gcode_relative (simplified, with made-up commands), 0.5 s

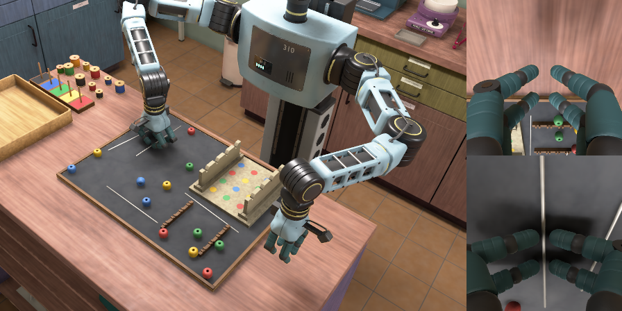R 417 -203 2, 0 0 -100, -1 -100 0, 9, tips 19 -12 109, 19 13 109, -19 12 109, -19 -13 109. L 558 335 100, 0 0 -100, 100 0 0, 12, tips 19 14 131, 19 -14 131, -19 -14 131, -19 14 131. Base. Camera 1174 576 949, -62 -41 -67, -61 79 8

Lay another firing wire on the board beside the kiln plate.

T1 G91 G1 X-0.3 Y1.3 Z-2.4 A0.0 B0.0 C0.5 S0.0
T1 M100 (thumb) 0.0 7.8 -0.5
T1 M100 (index) 0.0 -7.7 -0.8
T1 M100 (middle) 0.0 -7.9 0.0
T1 M100 (ring) 0.0 8.2 -0.2
T2 G91 G1 X-0.1 Y0.3 Z-0.1 A0.0 B0.0 C0.0 S12.3
